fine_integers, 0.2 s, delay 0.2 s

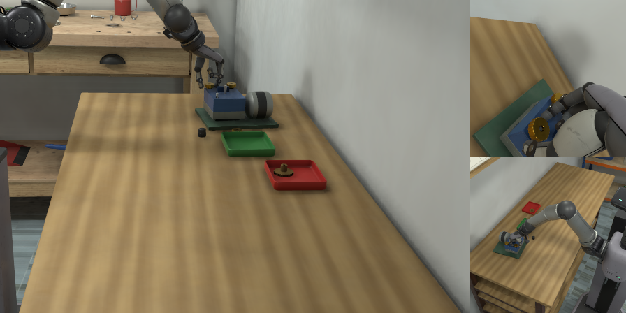R 193 -597 88, 0 1 -100, 36 -93 -1, 18, tips 12 18 105, 13 61 106, 6 37 62, -8 34 55. Base. Camera -1633 -618 549, 94 -3 -34, -1 -100 4
19331,-59651,8793,-30794,-5756,-70,1780,1249,1820,10465,1281,6058,10551,551,3661,6167,-807,3379,5474,0,0,0

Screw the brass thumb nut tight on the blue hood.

19513,-59671,8878,-24711,-19361,-41,1858,1254,1759,10450,1223,6107,10550,550,3670,6213,-807,3409,5533,0,3,0
